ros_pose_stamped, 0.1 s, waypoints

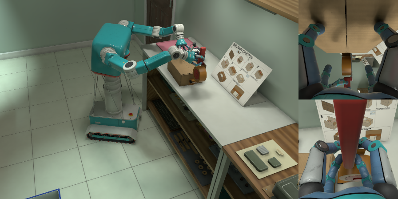R 717 -352 258, 84 40 -38, 3 -72 -70, 27, tips 0 -19 123, 21 0 123, 0 22 123, -20 0 122. L 610 -109 144, 28 -58 -77, 41 79 -44, 112, tips 0 63 123, 59 0 124, 0 -62 123, -63 0 123. Base. Camera 544 -1922 1112, -8 78 -61, 99 12 2
right_pose: {position: {x: 0.7174, y: -0.3524, z: 0.2576}, orientation: {x: -0.813, y: 0.165, z: -0.446, w: 0.337}}
right_gripper: {position: 0.0267}
right_thumb: {thumb_x: 0.0000, thumb_y: -0.0185, thumb_z: 0.1232}
right_index: {index_x: 0.0211, index_y: 0.0000, index_z: 0.1229}
right_middle: {middle_x: 0.0000, middle_y: 0.0216, middle_z: 0.1232}
right_ring: {ring_x: -0.0195, ring_y: 0.0000, ring_z: 0.1224}
left_pose: {position: {x: 0.6105, y: -0.1087, z: 0.1443}, orientation: {x: 0.164, y: 0.926, z: -0.276, w: 0.199}}
left_gripper: {position: 0.1116}
left_thumb: {thumb_x: 0.0000, thumb_y: 0.0630, thumb_z: 0.1228}
left_index: {index_x: 0.0592, index_y: 0.0000, index_z: 0.1240}
left_middle: {middle_x: 0.0000, middle_y: -0.0620, middle_z: 0.1233}
left_ring: {ring_x: -0.0626, ring_y: 0.0000, ring_z: 0.1230}
base: {forward: 0.0000, left: 0.0000, turn_left: 0.000}

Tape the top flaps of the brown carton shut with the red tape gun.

right_pose: {position: {x: 0.7125, y: -0.3374, z: 0.2584}, orientation: {x: -0.811, y: 0.166, z: -0.447, w: 0.340}}
right_gripper: {position: 0.0114}
right_thumb: {thumb_x: 0.0020, thumb_y: 0.0106, thumb_z: 0.1050}
right_index: {index_x: -0.0219, index_y: 0.0030, index_z: 0.0879}
right_middle: {middle_x: 0.0060, middle_y: -0.0234, middle_z: 0.0792}
right_ring: {ring_x: 0.0185, ring_y: 0.0030, ring_z: 0.0874}
left_pose: {position: {x: 0.6108, y: -0.1094, z: 0.1308}, orientation: {x: 0.161, y: 0.927, z: -0.276, w: 0.198}}
left_gripper: {position: 0.1212}
left_thumb: {thumb_x: 0.0000, thumb_y: 0.0719, thumb_z: 0.1205}
left_index: {index_x: 0.0871, index_y: 0.0000, index_z: 0.1136}
left_middle: {middle_x: 0.0000, middle_y: -0.0622, middle_z: 0.1233}
left_ring: {ring_x: -0.0622, ring_y: 0.0000, ring_z: 0.1229}
